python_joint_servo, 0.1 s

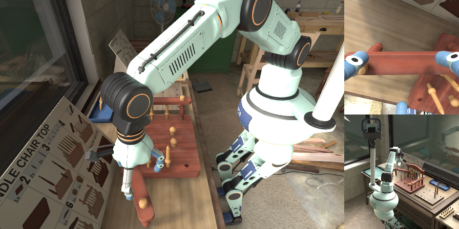R joints -38 52 59 -8 64 140, 518 390 190, 3 -4 -100, -17 -99 4, 100, tips 0 -58 147, 50 29 147, -50 29 147. Torso joints 301. Base. Camera 439 707 633, -3 -79 -61, -100 3 1
arm.servo_j([-0.658, 0.912, 1.036, -0.132, 1.113, 2.450])
arm.gripper.move(0.100)
arm.move_thumb(0.000, -0.058, 0.147)
arm.move_index(0.050, 0.029, 0.147)
arm.move_middle(-0.050, 0.029, 0.147)
torso.move(0.301)
base.move(0.000, 0.000, 0.000)

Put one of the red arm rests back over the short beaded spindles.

arm.servo_j([-0.658, 0.912, 1.040, -0.132, 1.108, 2.449])
arm.move_index(0.051, 0.029, 0.147)
